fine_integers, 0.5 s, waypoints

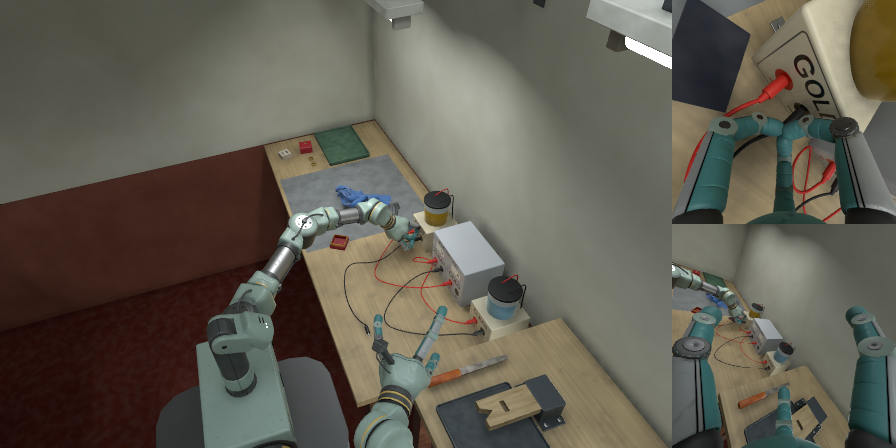R 394 -86 485, 61 79 -7, 79 -61 -1, 142, tips 0 -82 147, 71 41 147, -71 41 147. L 684 567 44, 62 -1 -78, 78 -1 62, 1, tips 0 6 129, 8 -4 133, -9 -5 132. Base. Camera 138 -591 1285, 16 73 -67, 96 -29 -8
39430,-8560,48463,-17455,-8459,-16158,14210,0,-8183,14667,7071,4080,14674,-7072,4081,14673,68351,56715,4417,18423,18229,6355,129,0,612,12927,844,-424,13265,-923,-472,13249,0,0,0

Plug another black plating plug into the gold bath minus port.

39474,-8606,48393,-17457,-8456,-16152,14210,0,-8180,14669,7068,4079,14675,-7068,4079,14675,69558,56564,4617,18368,18136,6480,0,0,471,12803,-159,48,12528,49,-5,12517,9,12,-1
